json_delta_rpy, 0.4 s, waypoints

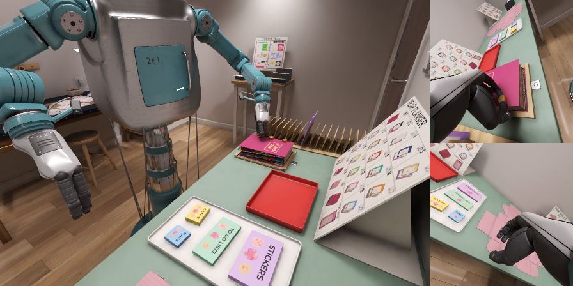R 396 -403 163, 0 0 -100, 100 0 0, 33, tips 15 23 124, 21 71 125, 4 71 125. L 357 272 53, -1 0 -100, -71 71 1, 4, tips 17 -32 106, 19 -59 108, 7 -44 64. Base. Camera 794 -447 427, -63 65 -44, 72 69 -2

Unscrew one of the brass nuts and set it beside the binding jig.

{"right": {"position": {"x": -0.1, "y": -0.4, "z": -0.2}, "thumb": {"thumb_x": 0.3, "thumb_y": -0.4, "thumb_z": -0.1}, "index": {"index_x": 0.0, "index_y": 0.2, "index_z": 0.0}, "middle": {"middle_x": 0.0, "middle_y": 0.2, "middle_z": 0.1}}, "left": {"position": {"x": -2.2, "y": 0.1, "z": -0.1}, "rotation": {"roll": 0.0, "pitch": 0.0, "yaw": 50.8}, "grip": 0.00, "thumb": {"thumb_x": 1.8, "thumb_y": -7.7, "thumb_z": -3.8}, "index": {"index_x": 1.4, "index_y": 9.4, "index_z": -4.6}, "middle": {"middle_x": 0.0, "middle_y": -0.7, "middle_z": -1.2}}}
